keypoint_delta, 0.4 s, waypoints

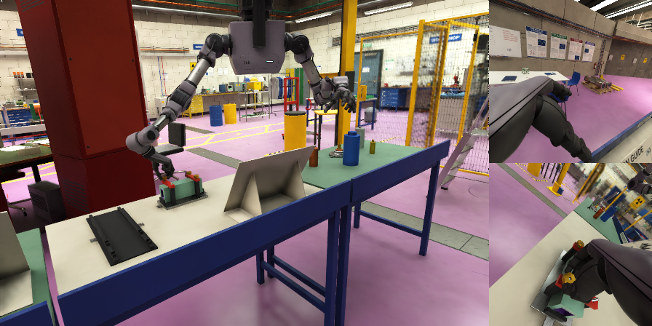R -409 440 1326, 1 100 0, 80 -1 60, 17, tips 14 32 124, 22 64 125, 5 64 125, -12 43 55, -28 41 51. L 386 141 1268, -58 66 -47, -43 24 87, 96, tips 15 12 123, 26 -105 124, 5 -106 125, -16 -106 122, -40 -102 103. Base. Camera 569, -1 28 96, 100 4 0

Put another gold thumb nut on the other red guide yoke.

R500500501507500513488500487t505534484i499482493m500482492r500499501l500500500 L500500500t500500500i500500500m500500500l500500500
